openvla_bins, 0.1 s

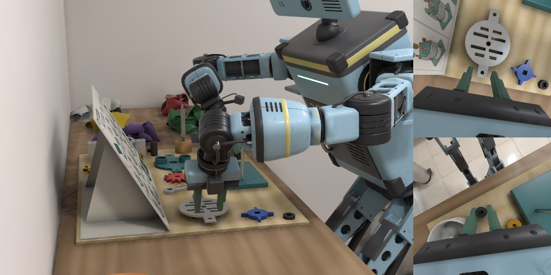R 93 33 1836, 49 85 19, -7 25 -96, 23. L 5 151 1329, -7 77 63, 98 -6 18, 40. Base. Camera 536, -1 -97 -25

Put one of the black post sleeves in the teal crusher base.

128 128 128 128 128 128 1 128 128 128 128 128 128 93 128 128 128
